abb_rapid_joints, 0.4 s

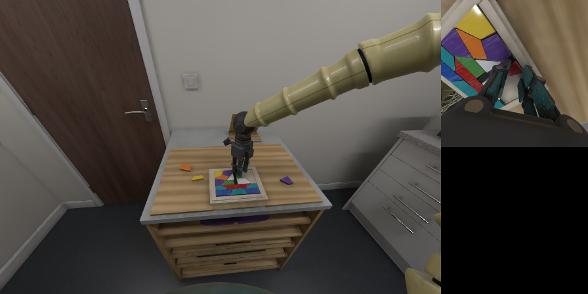R joints 140 23 38 118 -54 -52 16, 631 -84 60, 1 -1 -100, 69 -72 1, 26. Torso joints 526. Base. Camera 138 0 531, 82 1 -58, 1 -100 0
MoveAbsJ [140.0,23.1,37.7,117.6,-53.7,-52.3,16.1], vmax, fine, tool0;
g_MoveTo 26.2;
Set_torso [525.7];
Set_base [0.0,0.0,0.0];

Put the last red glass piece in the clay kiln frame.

MoveAbsJ [140.0,23.1,37.7,117.6,-53.7,-52.2,16.1], vmax, fine, tool0;
g_MoveTo 36.3;
